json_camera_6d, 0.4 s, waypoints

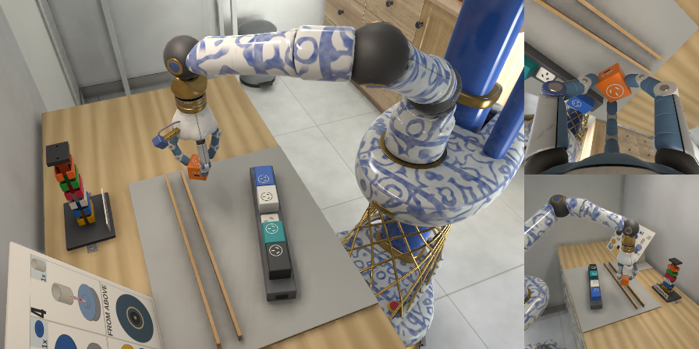R -136 -29 907, 0 71 71, -37 -66 66, 45, tips 0 -31 146, 25 15 146, -27 16 146. Base. Camera 768, 0 -71 -71
{"arm": {"position": [-0.136, -0.029, 0.907], "rotation": [-0.929, 0.263, -0.261, -0.371, -0.657, 0.656], "gripper": 0.045, "thumb": [0.000, -0.031, 0.146], "index": [0.025, 0.015, 0.146], "middle": [-0.027, 0.016, 0.146]}, "base": [0.000, 0.000, 0.000]}

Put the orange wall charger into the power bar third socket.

{"arm": {"position": [-0.076, -0.006, 0.885], "rotation": [-0.456, 0.642, -0.617, -0.890, -0.322, 0.322], "gripper": 0.030, "thumb": [0.000, -0.017, 0.141], "index": [0.010, 0.007, 0.140], "middle": [-0.010, 0.005, 0.139]}, "base": [0.000, 0.000, 0.000]}
